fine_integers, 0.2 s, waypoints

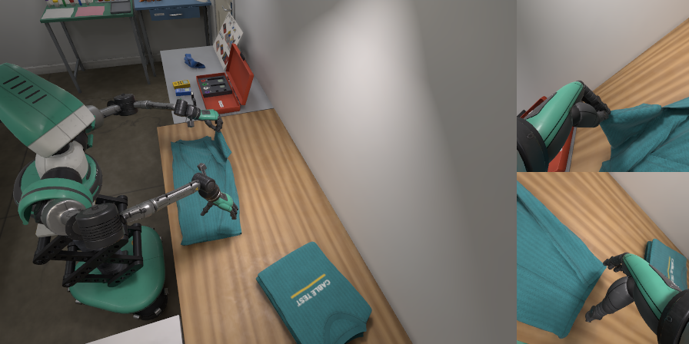R 562 -250 141, -32 0 -95, 95 1 -32, 96, tips 15 -12 123, 21 106 124, 4 106 125, -13 107 122, -28 104 102. L 668 220 167, 32 2 -95, -95 0 -32, 0, tips 13 -44 124, 21 -48 125, 5 -49 127, -13 -47 122, -28 -49 109. Base. Camera 488 -900 1100, 23 63 -74, 95 -30 4
56154,-24993,14133,-20366,-20494,3319,9600,1515,-1211,12297,2139,10638,12398,402,10642,12527,-1289,10714,12193,-2817,10436,10223,66769,21975,16718,-20478,20320,-3127,0,1328,-4410,12407,2120,-4754,12475,522,-4900,12660,-1263,-4662,12150,-2776,-4880,10944,0,0,0

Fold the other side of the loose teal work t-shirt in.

56156,-24991,14140,-20379,-20559,3301,9600,1531,-1243,12288,2133,10627,12402,402,10650,12527,-1286,10709,12197,-2772,10383,10322,64657,22024,16118,-20375,20207,-3336,0,2037,-8017,10346,1857,-2724,11456,491,-3578,11923,-1262,-4655,12150,-2771,-4875,10944,26,-19,4
